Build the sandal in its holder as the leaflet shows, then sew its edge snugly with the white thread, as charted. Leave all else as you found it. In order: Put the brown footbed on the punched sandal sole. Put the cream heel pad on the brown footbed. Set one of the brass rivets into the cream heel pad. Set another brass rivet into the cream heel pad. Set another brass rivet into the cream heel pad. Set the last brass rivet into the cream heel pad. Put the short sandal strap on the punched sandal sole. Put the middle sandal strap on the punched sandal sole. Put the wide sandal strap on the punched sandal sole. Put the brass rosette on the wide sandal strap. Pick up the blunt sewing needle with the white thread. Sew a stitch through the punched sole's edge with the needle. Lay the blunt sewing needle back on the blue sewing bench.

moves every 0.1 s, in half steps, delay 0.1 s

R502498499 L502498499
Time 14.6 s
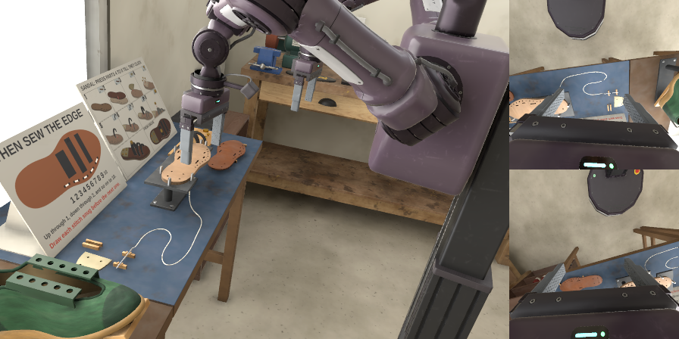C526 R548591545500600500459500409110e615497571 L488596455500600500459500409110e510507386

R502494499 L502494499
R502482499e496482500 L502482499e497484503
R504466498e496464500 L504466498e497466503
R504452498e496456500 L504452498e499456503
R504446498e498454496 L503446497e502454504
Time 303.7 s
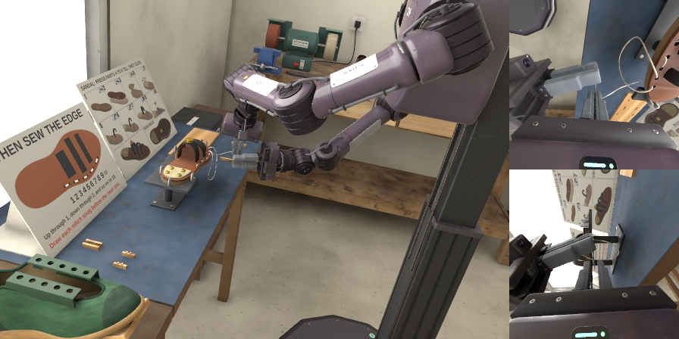C526 R505639542402503478501600509012e628590584 L507639555492593535401489507001e535565459

R530496504 L501494497
R554494512 L501490493
R557488518508498498500 L505488478
R545478521516496497500 L507486459
R531470523522496496500 L506488438501504506500e492500435
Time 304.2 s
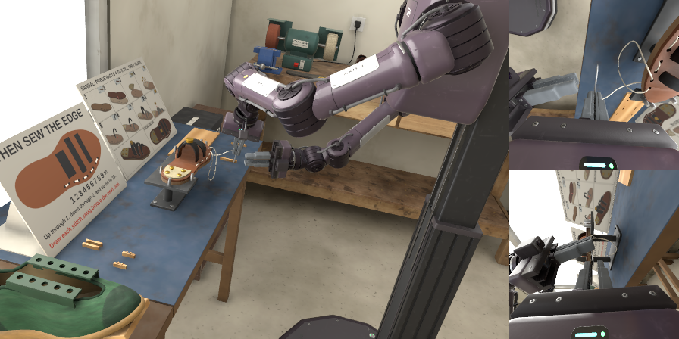C526 R515637545403505478502599513012e635587588 L507637552492593535401489507001e535565457

R522466523527496496500 L505490421501508513500
R516464521529494495500 L503496417500514520500
R517462523531494495504 L504504423501520526500
R519462527531494496500 L506506427500522529500
R520462528533494496508 L506506427500520529500
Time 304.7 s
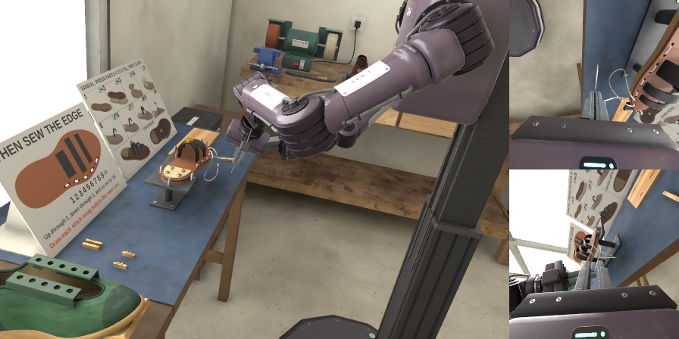C526 R520628552404516476505592539012e639576603 L508636531480591537406472519001e535566434

R520462528532496494500 L504504428500520529500
R522460527532496494508 L505504425500520529500
R521460526533494496500 L505504425502520528500
R521462526533494496504 L506504427502520528500
R522462527532494494500 L504504428500520529500
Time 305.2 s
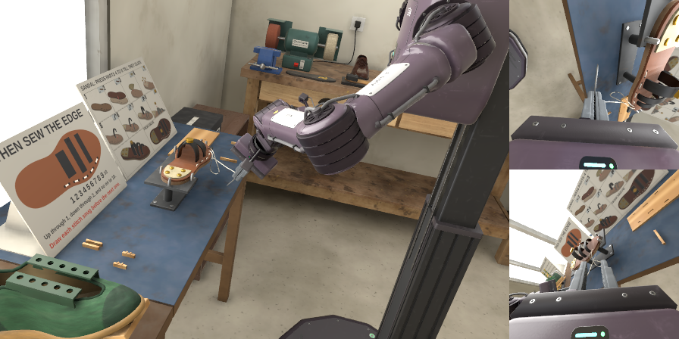C526 R526617560407529478507575566029e640560616 L509638511464583543422448535001e542561409

R521460530534494493504 L504504428501522530500
R522462529535494495500 L507504429503522530500
R522462527533494496504 L507504429503520530500
R520460528532496494500 L506502427501520530500
R522462529532496494504 L506502427501520530500e535470462
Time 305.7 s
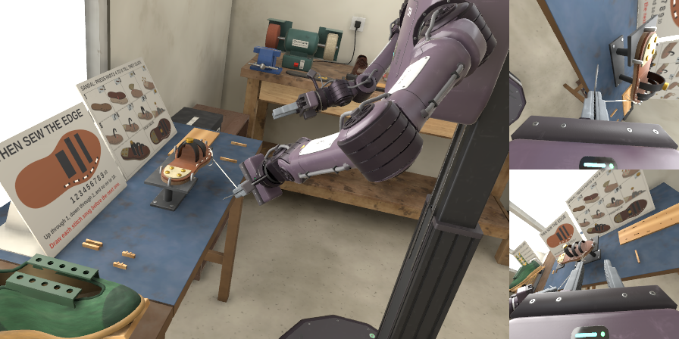C526 R532607568410541484506549587037e637540626 L510639492452571552447430548001e554552391

R521464526531494495500 L506500427501520530500e531470468
R517470523525496497500 L507502429500520529500
R510482513514498498500 L507504429500520529500
L507502430500520529500
L509502439501518526500
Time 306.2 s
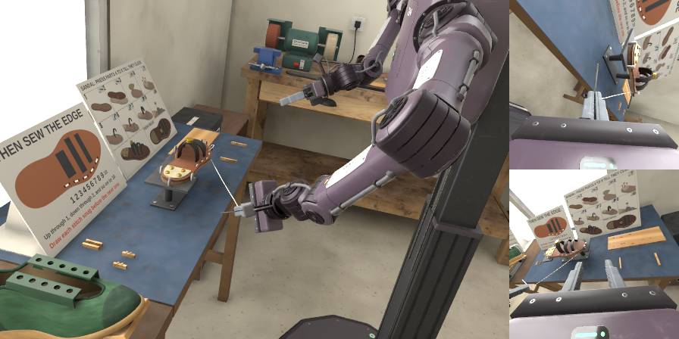C526 R536600574412547490505529596041e629520630 L511640472446557562479420555001e564544381

L508502450500514520500
L506500466501506511500
L508500479
hold
R503498501 L501500497500500500500
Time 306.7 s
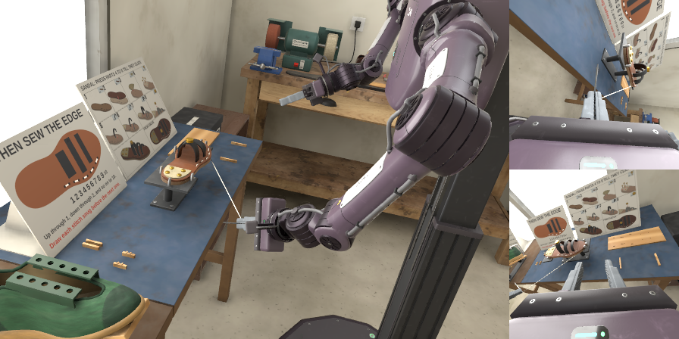C526 R535600574412547490505529595041e629520630 L513640461444550566493418556001e568541379

L502500499
hold
L500500500499500498500
L487506500493498485500
L471512500487496473500
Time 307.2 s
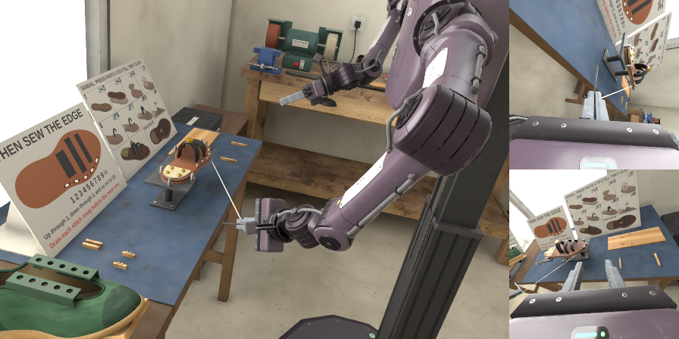C526 R536600574412547490505529595041e629520630 L513641461446552566491418557001e568541379

L465514501485494467500
L465516501484494466500
L467514500485496467500
L466514498485496467500
L468514497484494466500
